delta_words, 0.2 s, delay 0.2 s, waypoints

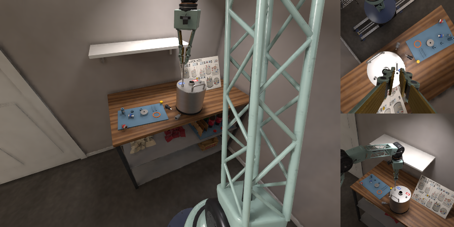R 86 267 812, 0 100 -1, -94 0 35, 14. Camera 658, 0 66 75, 100 0 0

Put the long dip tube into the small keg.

R down 75 ccw 1 close 6
